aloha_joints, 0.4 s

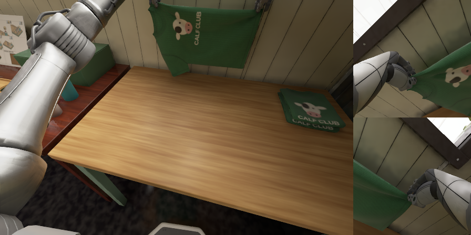R joints 96 49 -53 55 -125 68 -147, 873 -229 351, 37 -5 -93, 92 -12 37, 0, tips 18 48 132, 24 61 135, 6 60 135, -11 55 131. L joints 92 36 -46 53 52 -63 27, 927 197 351, 37 -5 -93, -92 12 -37, 0, tips 18 -47 132, 24 -63 135, 7 -64 135, -11 -57 131. Torso joints 563. Base. Head 7 46. Camera 138 9 463, 69 8 -72, 12 -99 0
[1.605, 0.628, -0.797, 0.918, 0.909, -1.101, 0.464, 0.00, 0.018, -0.047, 0.132, 0.024, -0.063, 0.135, 0.007, -0.064, 0.135, -0.011, -0.057, 0.131, 1.676, 0.852, -0.925, 0.956, -2.183, 1.184, -2.564, 0.00, 0.018, 0.048, 0.132, 0.024, 0.061, 0.135, 0.006, 0.060, 0.135, -0.011, 0.055, 0.131, 0.563, 0.000, 0.000, 0.000, 0.120, 0.799]

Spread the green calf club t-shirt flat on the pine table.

[1.477, 0.735, -0.756, 1.235, 0.859, -1.208, 0.604, 0.00, 0.020, -0.070, 0.121, 0.022, -0.046, 0.128, 0.006, -0.055, 0.131, -0.011, -0.058, 0.131, 1.625, 0.942, -0.936, 1.186, -2.166, 1.254, -2.441, 0.00, 0.020, 0.071, 0.120, 0.022, 0.044, 0.128, 0.006, 0.052, 0.131, -0.011, 0.055, 0.131, 0.563, 0.000, 0.000, 0.000, 0.119, 0.799]
